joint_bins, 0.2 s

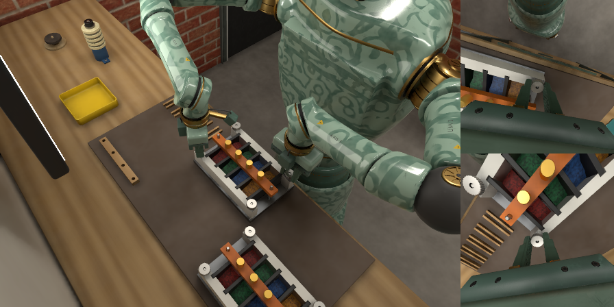R joints 112 30 -109 109 -111 88 -97, 466 -113 886, 0 0 -100, 55 84 0, 23. L joints 116 29 -112 134 113 -83 131, 338 96 887, 0 0 -100, -7 100 0, 24. Torso joints 252. Base. Camera 737 325 1597, -37 -43 -82, -76 65 1

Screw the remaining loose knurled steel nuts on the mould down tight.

119 131 138 129 118 139 198 40 119 130 137 128 130 117 50 42 128 128 128 128
